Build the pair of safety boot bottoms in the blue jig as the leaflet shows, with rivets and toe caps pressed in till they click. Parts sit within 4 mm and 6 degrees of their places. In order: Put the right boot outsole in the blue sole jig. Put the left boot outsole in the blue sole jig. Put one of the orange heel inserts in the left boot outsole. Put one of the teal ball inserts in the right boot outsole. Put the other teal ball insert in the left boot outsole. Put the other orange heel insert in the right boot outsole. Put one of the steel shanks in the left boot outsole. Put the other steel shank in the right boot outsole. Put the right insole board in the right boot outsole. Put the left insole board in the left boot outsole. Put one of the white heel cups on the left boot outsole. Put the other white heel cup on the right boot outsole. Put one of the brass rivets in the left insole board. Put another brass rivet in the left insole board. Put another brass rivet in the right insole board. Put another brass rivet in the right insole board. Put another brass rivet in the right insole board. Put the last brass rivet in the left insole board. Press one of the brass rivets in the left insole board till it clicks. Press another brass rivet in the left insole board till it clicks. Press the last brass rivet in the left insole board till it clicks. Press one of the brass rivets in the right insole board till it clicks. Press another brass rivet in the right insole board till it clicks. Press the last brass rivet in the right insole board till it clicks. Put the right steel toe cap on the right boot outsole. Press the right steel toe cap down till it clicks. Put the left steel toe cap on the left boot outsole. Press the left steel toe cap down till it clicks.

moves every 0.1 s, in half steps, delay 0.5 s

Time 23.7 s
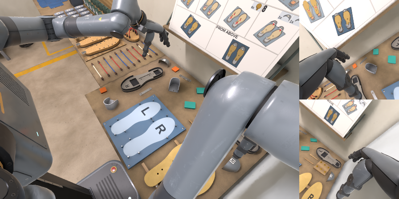C553 R551588286499600500580501559096t517487622i529606624m506607625r482607621e485608241 L497603396500600501419501441096t517513622i529394623m506393625r482393621e391580402

hold
B500500506
B500500520
R499500502 L499500502 B500500539
R498498506 L496500505 B500500554
R497498507 B500500561
L495500503 B500500559
B500500551
B500500536
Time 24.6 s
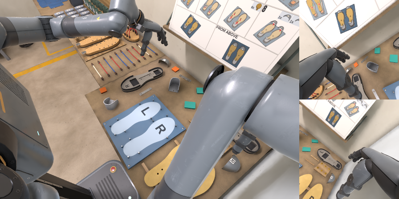C553 R551588291499600500578501562096t517487622i529606624m506607625r482607621e486608243 L494603399500600501421501438096t517513622i529394623m506393625r482393621e389580402

L505500496 B500500517
R503500495 L505500496
L505500496
hold
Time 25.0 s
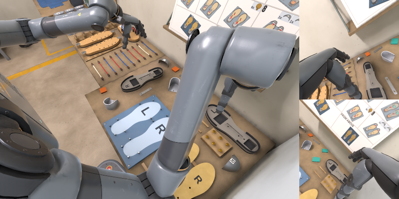C553 R546588319500600499566501575096t517487622i529606623m506607625r482607621e491608259 L470603415500600500434500425096t517513622i529394623m506393625r482393621e368580399

hold
R497500500
hold
hold
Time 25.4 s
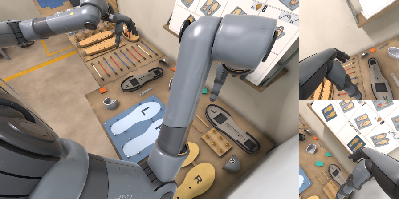C553 R544588326500600499562501578096t517487622i529606623m506607625r482607621e493608266 L464603418500600501437501422096t517513622i529394623m506393625r482393621e360580396

hold
R500498500 L500498500
R500486500e500488500 L500486500e500488500
R500470500e500470500 L500470500e500470500
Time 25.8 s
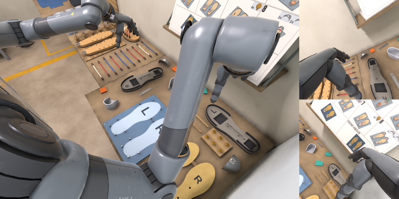C553 R544588325500600499563501578096t517487622i529606623m506607625r482607621e492608265 L464603418500600501437501422096t517513622i529394623m506393625r482393621e360580397

R499456498e501458502 L499456498e500458500
R499450498e504454502 L499452498e501456502
R499452498e504456502 L500450500e501456502
R500460500e500460500 L500460500e500460500
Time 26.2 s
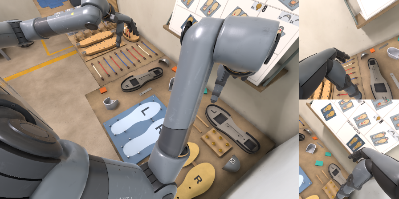C553 R544588325499600500563501578096t517487622i529606623m506607625r482607621e492608265 L464603418500600501437500422096t517513622i529394623m506393625r482393621e360580397

R501472502e493466495 L500474500e497464497
hold
hold
hold
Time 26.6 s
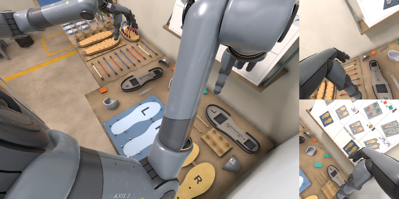C553 R544578325500600500562501578096t517487622i529606623m506607625r482607621e493600266 L464593418500600501437501422096t517513622i529394623m506393625r482393621e360572397

R500498500
hold
R497502500 L499500498
R491510502 L492508493
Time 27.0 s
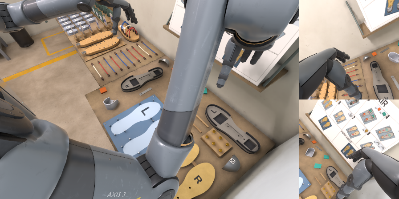C553 R544573325500600499563501578096t517487622i529606623m506607625r482607621e492593265 L464589418500600501437500422096t517513622i529394623m506393625r482393621e360564397

R483524508 L480520488
R471544518 L464538478
R460562524 L449556469
R453572528 L443566464
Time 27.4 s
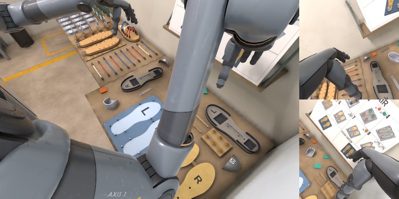C553 R544573325500600500562501578096t517487622i529606623m506607625r482607621e492594265 L464589418500600501437500422096t517513622i529394623m506393625r482393621e360565397

R450578530 L440568461
R450580530 L440570458
R451580529 L442572460
R453582531 L442572460e438504465
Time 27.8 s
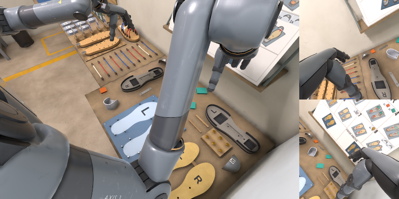C553 R540581328499600499563501578096t517487622i529606623m506607625r482607621e488596263 L459595414500600501437501422096t517513622i529394623m506393625r482393621e355567395

R451580532 L442572460498500501500e441500465
R451580532 L442572460e444502460
R453578531502500499500 L442570460e449500459
R456574528e482500471 L444566463e454496463
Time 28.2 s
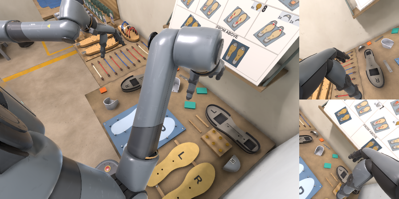C553 R529598335500600499563501578096t517487622i529606623m506607625r482607621e476602257 L446610406500600501437501422096t517513622i529394623m506393625r482393621e341571388

R460564524e494498474 L454556468
R474546516e493500488 L470540478
R485526510501500502500e492500496 L481524487
hold
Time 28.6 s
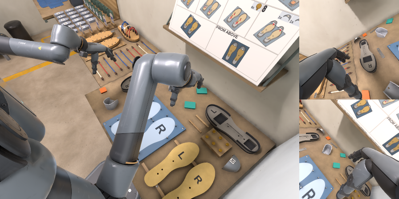C553 R518616342500600499562501578096t517487622i529606623m506607625r482607621e465605253 L433626397500600500437500422096t517513622i529394623m506393625r482393621e328572379

R500502500
hold
L500500500
R500500500
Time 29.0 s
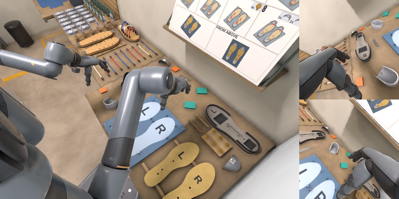C553 R511628346500600500563500578096t517487622i529606623m506607625r482607621e461605249 L424637391500600500437500422096t517513622i529394623m506393625r482393621e320572373

hold
E488489
E463465
E436440
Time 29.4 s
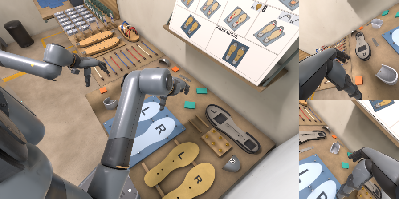C553 R510629346500600500563500578096t517487622i529606623m506607625r482607621e461605248 L424638391500600500437500422096t517513622i529394623m506393625r482393621e319571372

E423427
E432436
hold
hold
hold
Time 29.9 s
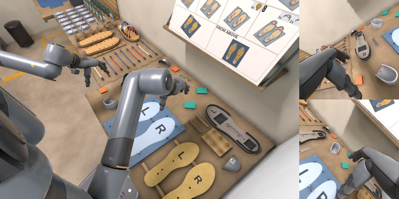C553 R510629346500600500563500578096t517487622i529606623m506607625r482607621e461605248 L423638391500600500437500422096t517513622i529394623m506393625r482393621e319571372

hold
hold
hold
hold
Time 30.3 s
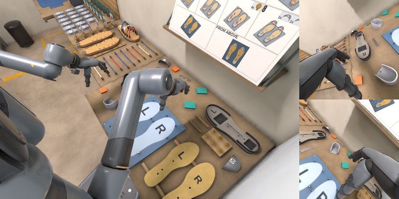C553 R510629346500600500563500578096t517487622i529606623m506607625r482607621e461605248 L424638391500600500437500422096t517513622i529394623m506393625r482393621e319571372

hold
B500500505
B500500512
B500500520
B500500527
R497498501 B500500534
B500500540
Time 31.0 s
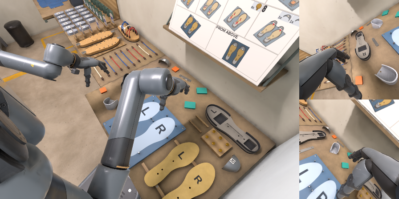C553 R510629346500600500563500578096t517487622i529606623m506607625r482607621e461605248 L424638391500600500437500422096t517513622i529394623m506393625r482393621e319571372

R499500502 L498500499 B500500546
B500500551
B500500556
B500500561
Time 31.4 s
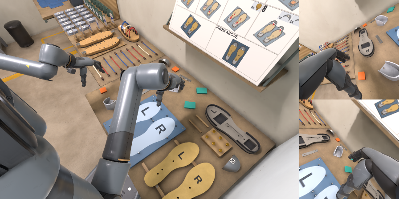C553 R507629352500600500558500581096t517487622i529606623m506607625r482607621e463605252 L418638392500600500441500419096t517513622i529394623m506393625r482393621e314571368

L497500500 B500500566
B500500571
R497500500 B500500575
B500500578
